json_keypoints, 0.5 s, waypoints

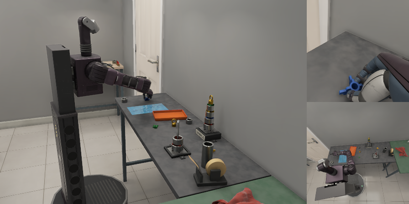R 544 203 821, 3 42 -91, 100 -8 0, 6, tips 12 25 104, 13 51 105, 5 36 62, -8 34 55, -18 33 50. Base. Camera -327 -1505 1478, 45 83 -34, 88 -48 1
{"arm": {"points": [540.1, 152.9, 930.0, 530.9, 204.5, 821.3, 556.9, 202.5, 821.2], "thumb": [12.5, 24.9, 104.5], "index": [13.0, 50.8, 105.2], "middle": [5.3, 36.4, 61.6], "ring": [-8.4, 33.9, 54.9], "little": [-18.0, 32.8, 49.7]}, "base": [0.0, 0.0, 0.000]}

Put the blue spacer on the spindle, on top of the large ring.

{"arm": {"points": [537.5, 127.4, 975.6, 532.0, 178.9, 866.8, 551.9, 177.0, 866.8], "thumb": [13.5, 39.3, 100.0], "index": [15.1, 37.5, 101.0], "middle": [5.4, 36.5, 56.0], "ring": [-8.3, 33.9, 51.0], "little": [-17.4, 32.8, 46.3]}, "base": [-0.1, -0.2, 0.000]}
